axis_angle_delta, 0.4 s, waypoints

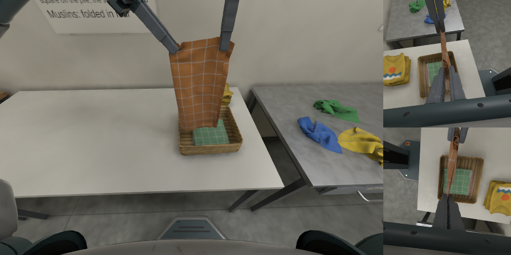R 540 -91 454, -7 3 -100, 100 2 -7, 2. L 536 47 449, -6 -64 -76, -100 1 7, 11. Base. Head 0 49. Camera 134 -3 576, 66 0 -75, 0 -100 0

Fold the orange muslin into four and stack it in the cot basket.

right position: 0.0 0.1 0.0; rotation: -0.99 0.03 -0.12 0.2; gripper: 0.3
left position: 0.0 0.1 0.0; rotation: -0.95 -0.03 0.30 0.2; gripper: 0.1
base: 0.0 -3.2 0.1
head: 0.0 -0.2
